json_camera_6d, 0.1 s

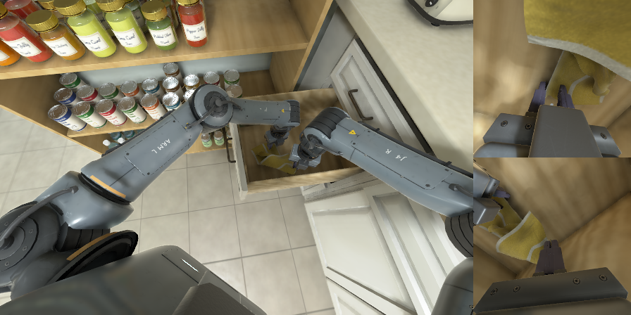R 245 30 643, 8 38 92, 94 28 -19, 2. L 181 -63 795, 4 37 93, -95 31 -9, 27. Base. Head 31 69. Camera 1184, 0 -36 -93
{"right": {"position": [0.245, 0.030, 0.643], "rotation": [0.333, -0.882, 0.334, 0.940, 0.282, -0.193], "gripper": 0.002}, "left": {"position": [0.181, -0.063, 0.795], "rotation": [0.321, 0.874, -0.364, -0.946, 0.310, -0.089], "gripper": 0.027}, "base": [0.000, 0.000, 0.000], "head": [0.548, 1.201]}

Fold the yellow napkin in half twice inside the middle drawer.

{"right": {"position": [0.245, 0.031, 0.642], "rotation": [0.332, -0.880, 0.340, 0.940, 0.279, -0.194], "gripper": 0.000}, "left": {"position": [0.177, -0.062, 0.797], "rotation": [0.321, 0.877, -0.358, -0.946, 0.313, -0.082], "gripper": 0.024}, "base": [0.000, 0.000, 0.000], "head": [0.547, 1.201]}
